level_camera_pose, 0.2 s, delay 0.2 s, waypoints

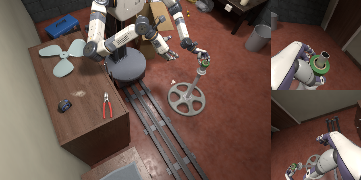R 214 735 707, 71 55 43, 26 37 -89, 96, tips 15 -12 123, 21 106 124, 4 106 125, -13 107 122, -28 104 102. L 579 1157 943, 31 58 -75, -93 2 -37, 45, tips 15 -6 125, 15 -88 126, 6 -44 64, -10 -43 56, -22 -42 51. Base. Camera 1790, 1 86 51, 100 -1 0
R554684427571555543526537411096t500500500i500500500m500500500r500500500l500500500 L645789486531558425407502463045t500500500i500500500m500500500r500500500l500500500 B500500500

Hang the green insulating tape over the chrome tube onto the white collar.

L645789486531557424407501463069t500517499i501483499m500501507r500501505l500501504
